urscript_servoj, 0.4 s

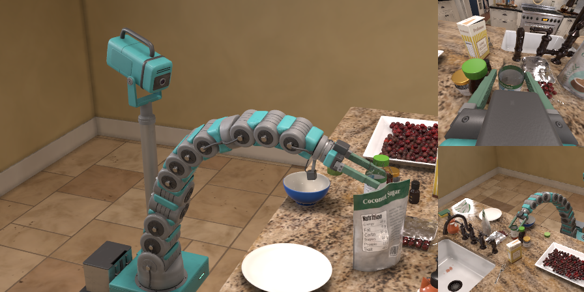R joints -1 7 7 11 -2 16 -12, 774 -99 1016, 93 0 -38, 1 -100 0, 64. Torso joints 193. Camera 1017 -1614 1755, -38 84 -40, 92 40 -3
servoj([-0.0240, 0.1182, 0.1226, 0.1929, -0.0339, 0.2746, -0.2170])
rq_move(52)
set_torso([0.193])

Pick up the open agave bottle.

servoj([-0.0241, 0.1189, 0.1225, 0.1917, -0.0338, 0.2759, -0.2174])
rq_move(84)
